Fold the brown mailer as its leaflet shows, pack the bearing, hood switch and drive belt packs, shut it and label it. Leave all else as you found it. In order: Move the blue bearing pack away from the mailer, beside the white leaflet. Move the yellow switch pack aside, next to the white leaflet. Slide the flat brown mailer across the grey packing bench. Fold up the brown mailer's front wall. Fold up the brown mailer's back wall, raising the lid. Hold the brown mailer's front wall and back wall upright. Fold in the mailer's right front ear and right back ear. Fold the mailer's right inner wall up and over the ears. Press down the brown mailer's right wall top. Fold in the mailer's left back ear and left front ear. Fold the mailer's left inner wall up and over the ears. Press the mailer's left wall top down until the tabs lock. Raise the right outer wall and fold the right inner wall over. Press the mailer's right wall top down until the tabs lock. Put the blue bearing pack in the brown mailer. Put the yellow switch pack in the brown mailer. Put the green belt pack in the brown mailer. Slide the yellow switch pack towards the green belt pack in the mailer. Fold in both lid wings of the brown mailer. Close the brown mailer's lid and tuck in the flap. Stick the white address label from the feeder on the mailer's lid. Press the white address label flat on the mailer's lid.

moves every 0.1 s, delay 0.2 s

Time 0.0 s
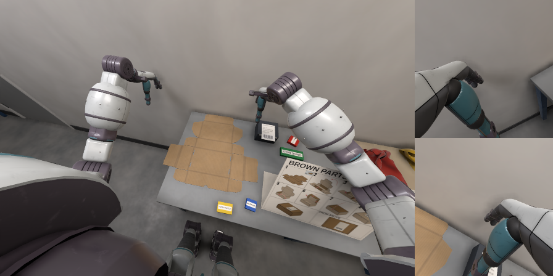C557 R566633380500600500523500597119t521486652i530630654m506630655e630608267 L422633413500600500477500403119t521513652i530370654m506370654e389629290

hold
B498500500
B492502500
B483503500
B474505500
B466506500
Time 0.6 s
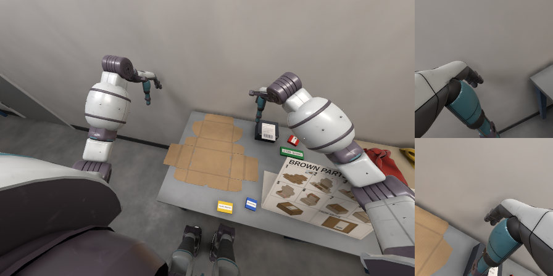C557 R566634380500600499523501597119t521486652i530630654m506630655e629608267 L422634412500600499477499403119t521513652i530370654m506370654e389629290

B458508500
B451509500
B446510499
B441511499
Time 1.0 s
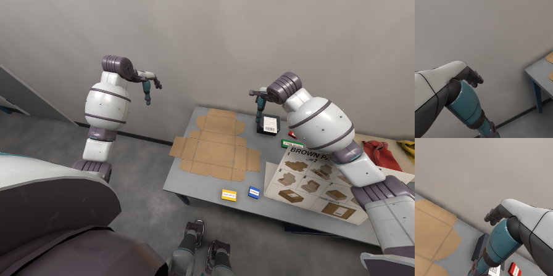C557 R566633380500600499522501597119t521486652i530630654m506630655e631608269 L422633413500600500477500403119t521513652i530370654m506370654e390629292

B437512500
B434512500
B432513500
B431513500
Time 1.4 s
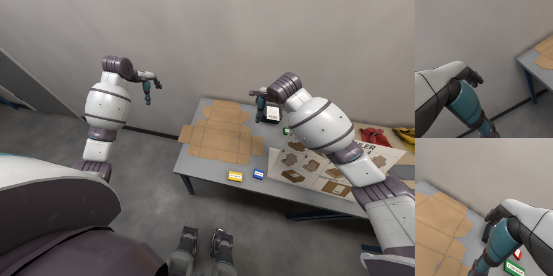C557 R566633380500600500522500597119t521486652i530630654m506630655e631608270 L422633413500600500477500403119t521513652i530370654m506370654e391629293

B431513500
B432513499
B434513499
B437512500
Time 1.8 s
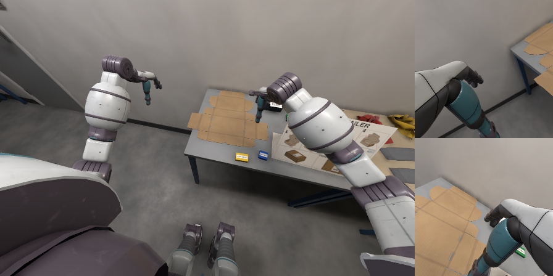C557 R566633380500600500523500597119t521486652i530630654m506630655e631608271 L422633413500600500477500403119t521513652i530370654m506370654e391629293

B442510500
B447509500
B453509500
B460508500
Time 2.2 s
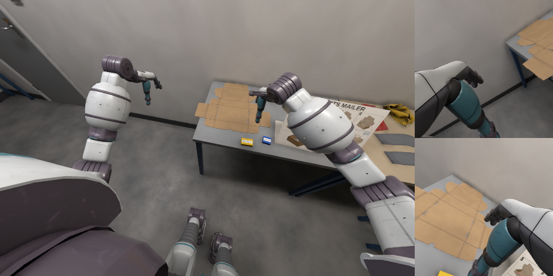C557 R566633380500600500523500597119t521486652i530630654m506630655e631608270 L422633413500600500477500403119t521513652i530370654m506370654e391629293

B467506499
B475505499
B484503500
B492501500
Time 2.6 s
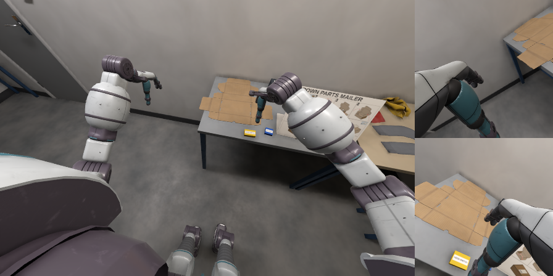C557 R566633380500600500523500597119t521486652i530630654m506630655e631608269 L422633413500600500477500403119t521513652i530370654m506370654e391629292

hold
hold
hold
hold
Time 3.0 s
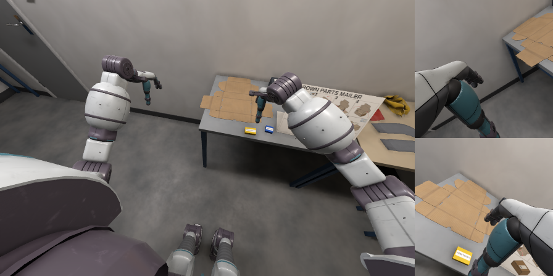C557 R566633380500600500523500597119t521486652i530630654m506630655e630608267 L422633413500600500477500403119t521513652i530370654m506370654e389629290

hold
R500502499 L500502499
R500512499499500500500e494517498 L500511499499500500500e494504498
R500523498498500500500e489536498 L500522498498500500500e488510498
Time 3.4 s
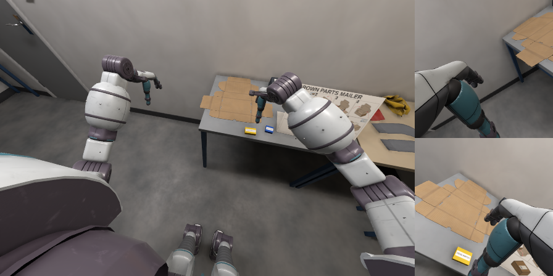C557 R566633380500600500522500597119t521486652i530630654m506630655e630608267 L422633413500600500477500403119t521513652i530370654m506370654e390629290

R498531497498500501500e487548499 L499530498e485517499
R499528500e487548500 L499527500500500500500e486519500
R500524501e488544501 L500522501e487518501
R500520500e490539503 L501519500e489518502
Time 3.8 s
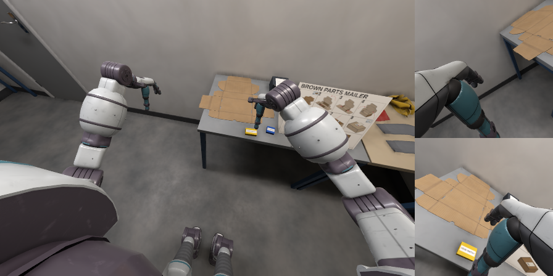C557 R564637372499600497522503597119t521486652i530630654m506630655e624614259 L420637405500600497477497403119t521513652i530370654m506370654e384627282

R500518500e492536504 L500518500e490518503
R500517501e492534505 L500517501e491518503
R500518501500500499500e491534504 L500517501e491518503
R500516501e491533504 L500515502501500500500e491517503
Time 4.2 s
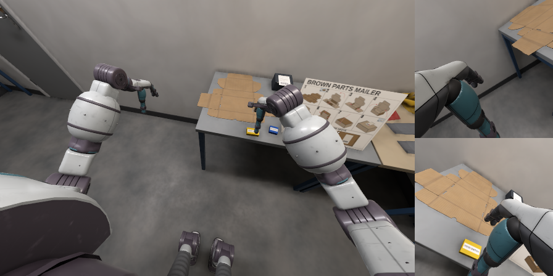C557 R562635365499600498522502597119t521486652i530630654m506630655e618621252 L418635397500600498477498403119t521513652i530370654m506370654e377623275

R500515501e490533504 L500515501e490516503
R500514501501500500500e489533503 L500514501501500500500e489514503
R501511502e487532505 L501511502501500499500e488512504
R500504501501500499500e486525505 L501504502e489505504
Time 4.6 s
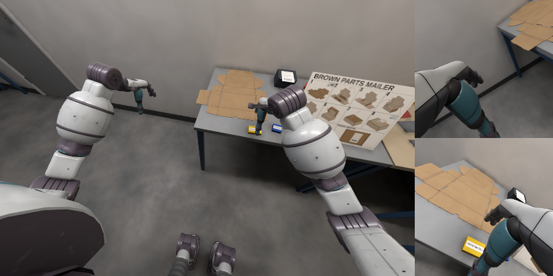C557 R561631360500600498522502597119t521486652i530630654m506630655e613624249 L417631393499600499477498403119t521513652i530370654m506370654e372619271

R500499501e490512503 L500499501e492499502
hold
L500502499500500500500
hold
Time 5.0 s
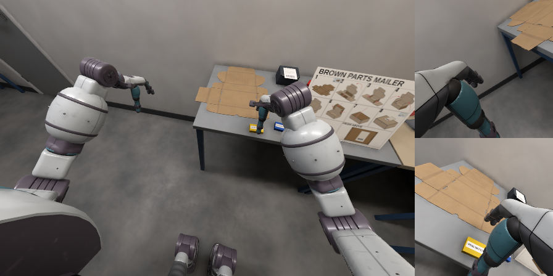C557 R561626358500600500522500597119t521486652i530630654m506630655e607628248 L417626391500600500477500403119t521513652i530370654m506370654e367616271

hold
L500501500t500501500i500498499
Lt500509496i500489495m500494497
Lt498518491i500480488m500486491
Lt501525484i500476482m500475483
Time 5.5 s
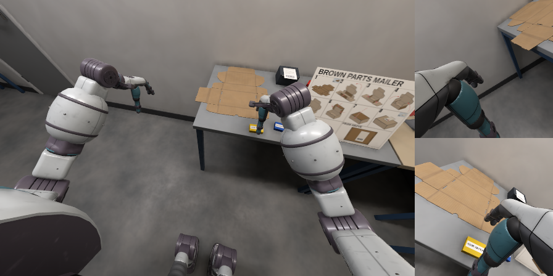C557 R561626359500600500522500597119t521486652i530630654m506630655e607629248 L417627391500600500477500403119t521514652i530370653m506370654e367616270

Lt501521484i500480483m500476481
Lt498513487i500491491m500485487
Lt499506493i500495494m500494493
Lt500502497
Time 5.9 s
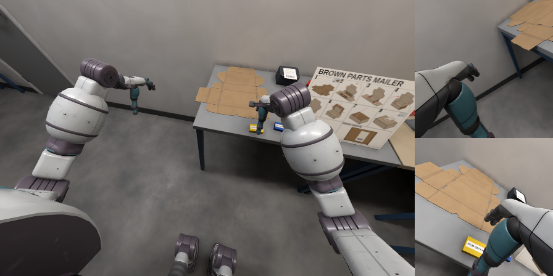C557 R561627359500600500523500597119t521486652i530630654m506630655e607629248 L417627391500600500477500403119t522539637i530345636m506346638e367616271

Lm500499499
hold
Rt500499500i500502499
Rt500491496i500511495m500506497
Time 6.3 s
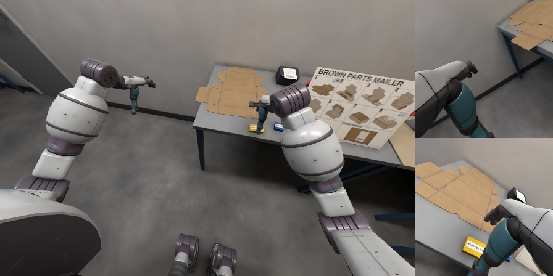C557 R561627359500600500523500597119t521486652i530630654m506630655e607629248 L417627391500600500477500403119t521545630i530340630m506340632e367616271

Rt498482491i500520488m500510493
Rt500474482i500524482m500520485
Rt501478484i500520483m500521484
Rt499487487i500509490m500514488
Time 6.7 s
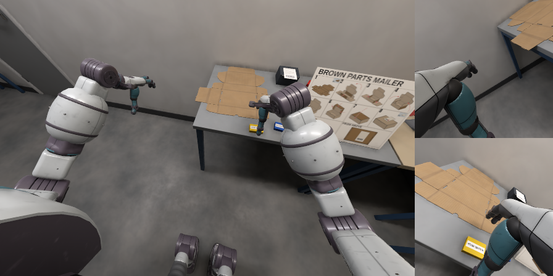C557 R561627359500600500523500597119t520474646i530644646m506638649e607629248 L417627391500600500477500403119t521545630i530340630m506340631e367616271

Rt500491491i500505494m500510491
Rm500506495
Rt501499499
R511498502500501499500t500504502i500496504m500496505
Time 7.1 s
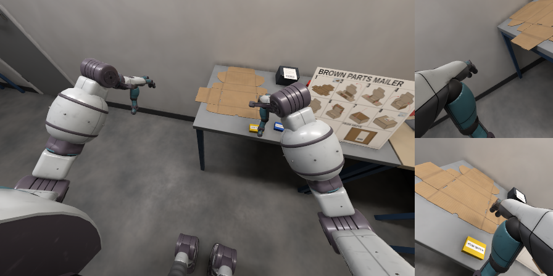C557 R561627359500600500523500597119t521456631i530659631m506658633e607629248 L417627391500600500477500403119t521545630i530340630m506340631e367616271

R531496505499503497500t500507506i500492508m500491508
R546494508499505496500t500510509i500489510m500488510
R550493509499506495500t500511509i500489509m500489509
R549493508499506495500t500511508i500489509m500489509
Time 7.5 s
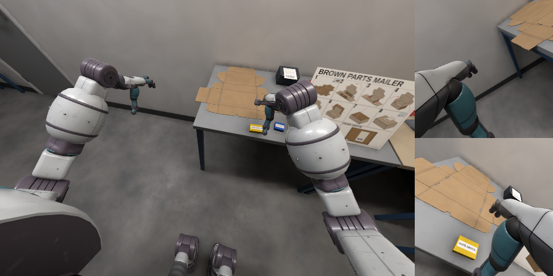C557 R570625360503600499525501597119t521461634i530654636m506653638e610627248 L417627391500600500477500403119t521545630i530340630m506340631e367616271

R548492508499505495500t500509506i500489508m500489508
R538494506499504495500i500489507m500489507
R518497503t500503502i500489507m500489506
Rt500502501i500493504m500495503
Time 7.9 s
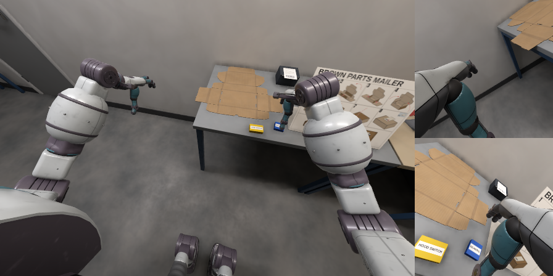C557 R591622364510599496533500594119t521474645i530640648m506639650e617621248 L417627391500600500477500403119t521545630i530340630m506340631e367616270

Rt500504502i500495503m500495502
Rt500507504i500496502
R500500500t500509505
Rt500503501i500497501
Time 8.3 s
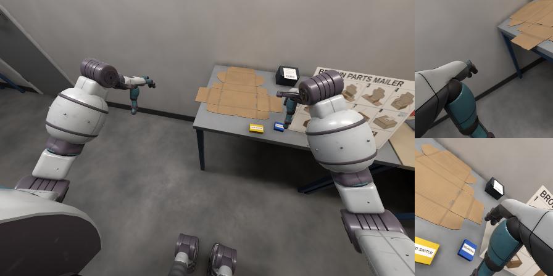C557 R593622364511599496534500594119t521478647i530631653m506631654e619620248 L417627391500600500477500403119t521545630i530340630m506340631e367616271

Rt500509502i500494502m500496500
R500503500t500501501i501500500m500498500
R500520499t500503502i500498500m500495500
R501537498t500505502i500496499m500493500e499509483
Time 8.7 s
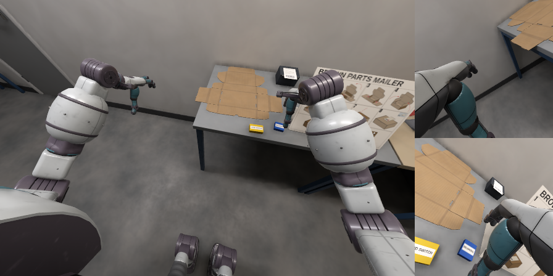C557 R593622364512599496534500594118t521487651i530624655m506627654e619620248 L417627391500600500477500403119t521545630i530340630m506340631e367616271

R501543497t500509502i500493499m500490500e499510481
R501537499t500510501m500490500e497509484
R499530500t500509500i500494499m500490500
R499521500t500510500i500492500m500490500
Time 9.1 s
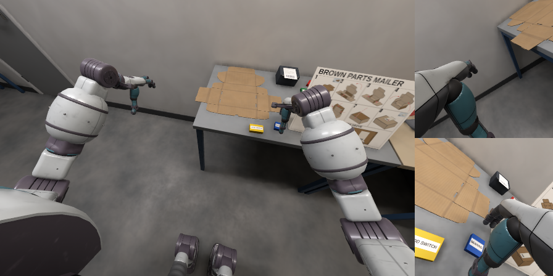C557 R594636363511599496534500594104t521493654i530617655m506618654e618623242 L417627391500600500477500403119t521545630i530340630m506340631e367616270

R500512499t500510500i500490500m500489500
Rt500511500i500490500m500489500
R500500500t500510500i500490500m500489500
Rt500509500i500489500m500489500
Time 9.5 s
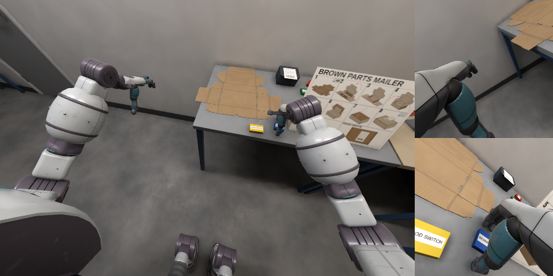C557 R594644363511599496534500594080t521506654i530608655m506605654e617626239 L417627391500600500477500403119t521545630i530340630m506340631e367616270

Rt500509500i500489500m500489500
Rt500509500i500488500m500489500
Rt500509500i500488500m500489500
Rt500510500i500488500m500495500
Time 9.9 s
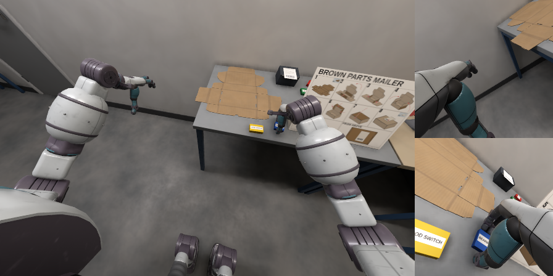C557 R594644363511599496534500594054t521518654i530594655m506591655e617626239 L417627391500600500477500403119t521545630i530340630m506340631e367616271

Rt500498500i500495500m500500499
Rt500505499i500498499m500497499
Rt501511498i500495498m500495498
Rt501517497i500492498m500494499
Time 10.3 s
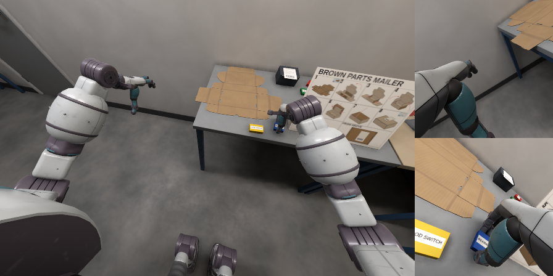C557 R594644363511599496534499594046t521520654i530586655m506586655e617626239 L417627391500600500477500403119t521545630i530340630m506340631e367616271

Rt501515497
Rt500516498i500490498m500493499
Rt500515498
hold
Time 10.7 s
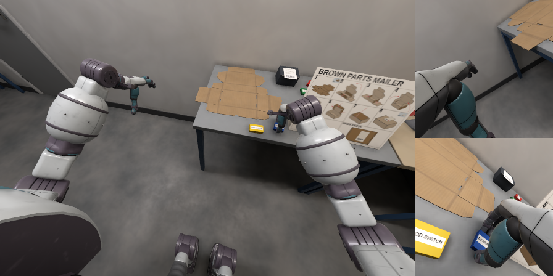C557 R594644363512599496534500594043t522523653i530586655m506586655e617626239 L417627391500600500477500403119t521545630i530340630m506340631e367616271

hold
R501487495499496500500
R503473489500490500500
R507469478501481500500
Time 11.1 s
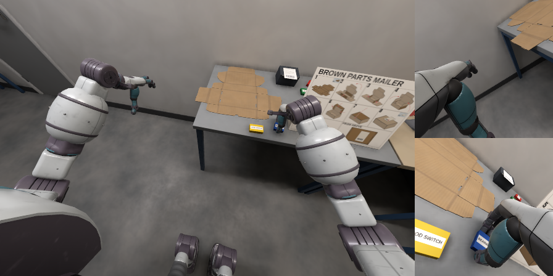C557 R593643363512599496534500594043t522522653i530586655m506585655e617626239 L417627391500600500477500403119t521545630i530340630m506340631e367616270

R511476469500472500500
R520483468500466501500
R529488473500464501500
R536493478499463501500
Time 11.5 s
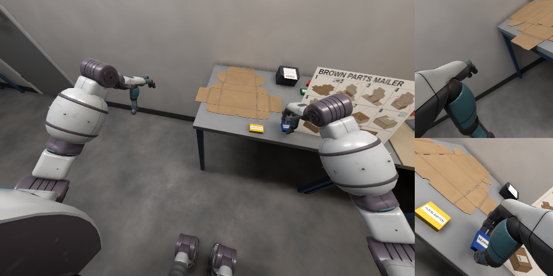C557 R597632353513599500501499600043t522522653i530586655m506585655e628619230 L417627391500600500477500403119t521545630i530340630m506340631e367616271

R541497483499463501500
R544499486500464502500
R545501486500466502500
R548505487500467501500
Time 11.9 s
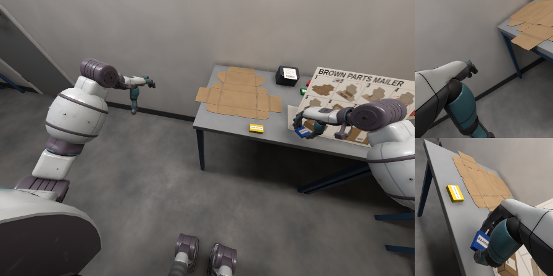C557 R612630344512599506449501586043t522522653i530586655m506585655e646602215 L417627391500600500477500403119t521545630i530340630m506340631e367616270

R551509489500468500500
R552512491500470500500
R550514491499473500500
R541515493499478500500
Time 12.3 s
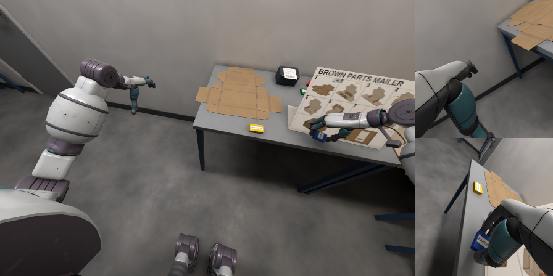C557 R633633339506599511415499552043t522522653i530586655m506585655e652592212 L417627391500600500477500403119t521545630i530340630m506340631e367616271

R530516495499484500500
R517518497499491499500
R507516499499496499500
R501510500
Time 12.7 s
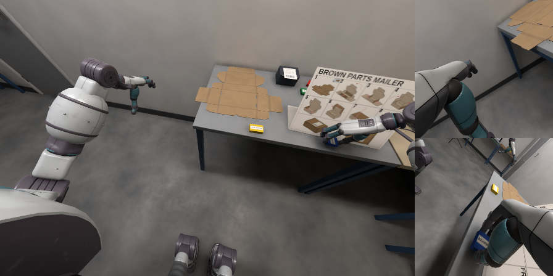C557 R648640337502599512403499525043t522522653i530586655m506585655e651592219 L417627391500600500477500403119t521545630i530340630m506340631e367616270

hold
hold
hold
Rt500508499i500495499m500496499
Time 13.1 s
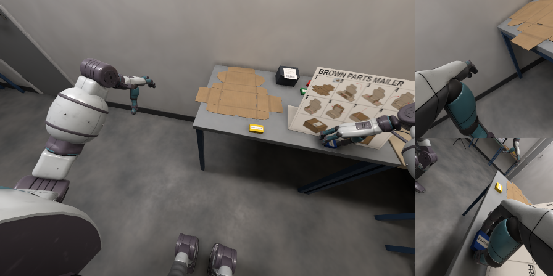C557 R649643337502599512403499523043t522522653i530586655m506585655e651593221 L417627391500600500477500403119t521545630i530340630m506340631e367616270

R500499500t499500500i500499500m500499500
R500498500t500499500i500501500m500501500
R500495500
R499481500t501500500i500501500m500501500
R496467501t500499500i500501500m500501500
R485466504t500496500i500506500m500506500
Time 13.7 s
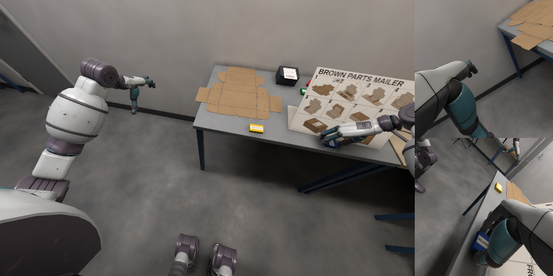C557 R649643337502599512403500524046t521520654i530587655m505586655e651592221 L417627391500600500477500403119t521545630i530340630m506340631e367616270

R471476508t500494500i500510500m500512499
R455486512500499500500t500492500i500512500m500513499
R444493515t500491500i500512500m500512500
R440496517500498500500t500490500i500511500m500511500
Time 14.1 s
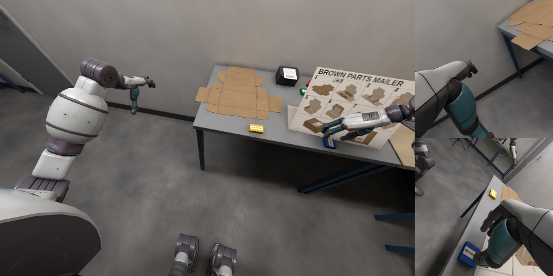C557 R642630338503599512403500524055t522517654i530593655m505592655e652590223 L417627391500600500477500403119t521545630i530340630m506340631e367616271

R440495517t500490500i500511500m500511500
R440495517500499501500t500490500i500511500m500511500
R440495516500498501500t500489500i500511500m500511500
R440495516t500489500i500510500m500511500
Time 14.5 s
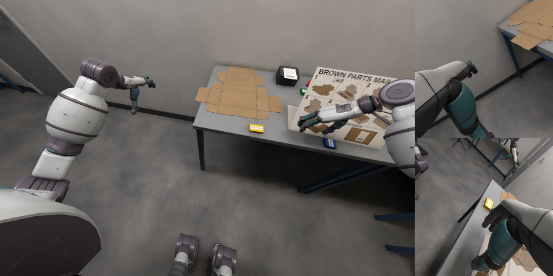C557 R618627345503599512402501522082t521505654i530608655m505608655e648595230 L417627391500600500477500403119t521545630i530340630m506340631e367616271

R440495516t500490499i500510500m500511500
R440496516501498501500t500490497i499506500m500511499
R439496516t500488495i500509497m501510498
R440495516500499500500t500490495i500510496m501510497
